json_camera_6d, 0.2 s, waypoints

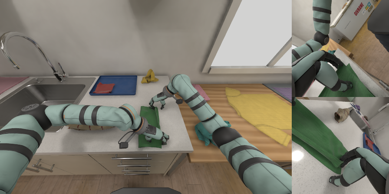R 69 64 576, 5 73 68, -99 -5 13, 35, tips 12 15 105, 18 63 104, 4 63 105. L 48 196 431, 15 68 71, -98 2 19, 45, tips 12 -10 104, 18 -67 105, 4 -69 105. Base. Head 0 35. Camera 1365, 0 -73 -68
{"right": {"position": [0.069, 0.064, 0.576], "rotation": [-0.123, 0.680, -0.722, -0.991, -0.046, 0.126], "gripper": 0.035, "thumb": [0.012, 0.015, 0.105], "index": [0.018, 0.063, 0.104], "middle": [0.004, 0.063, 0.105]}, "left": {"position": [0.048, 0.196, 0.431], "rotation": [-0.118, 0.728, -0.675, -0.981, 0.020, 0.193], "gripper": 0.045, "thumb": [0.012, -0.010, 0.104], "index": [0.018, -0.067, 0.105], "middle": [0.004, -0.069, 0.105]}, "base": [0.000, 0.000, 0.000], "head": [0.000, 0.611]}

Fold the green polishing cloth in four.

{"right": {"position": [0.069, 0.064, 0.576], "rotation": [-0.123, 0.680, -0.723, -0.991, -0.046, 0.126], "gripper": 0.036, "thumb": [0.012, 0.015, 0.105], "index": [0.018, 0.064, 0.105], "middle": [0.004, 0.063, 0.105]}, "left": {"position": [0.051, 0.197, 0.432], "rotation": [-0.116, 0.730, -0.673, -0.977, 0.039, 0.211], "gripper": 0.055, "thumb": [0.013, -0.005, 0.104], "index": [0.018, -0.075, 0.105], "middle": [0.004, -0.072, 0.105]}, "base": [0.000, 0.000, 0.000], "head": [0.001, 0.611]}
